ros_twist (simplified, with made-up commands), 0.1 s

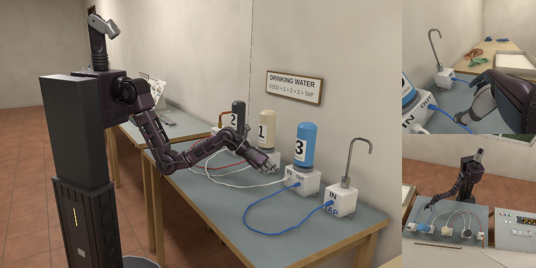R 227 -674 165, 61 -36 -71, -50 -87 1, 42, tips 12 2 105, 12 77 105, 5 37 63, -8 34 55, -17 33 50. Base. Camera -764 -998 636, 80 51 -32, 53 -85 -1

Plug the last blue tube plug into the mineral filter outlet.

twist: {linear: {x: 0.000, y: 0.000, z: 0.000}, angular: {x: 0.00, y: 0.00, z: 0.00}}
gripper: {position: 0.042}
thumb: {thumb_x: 0.000, thumb_y: 0.000, thumb_z: 0.000}
index: {index_x: 0.000, index_y: 0.000, index_z: 0.000}
middle: {middle_x: 0.000, middle_y: 0.000, middle_z: 0.000}
ring: {ring_x: 0.000, ring_y: 0.000, ring_z: 0.000}
little: {little_x: 0.000, little_y: 0.000, little_z: 0.000}
cmd_vel: {linear: {x: 0.000, y: 0.000}, angular: {z: 0.00}}
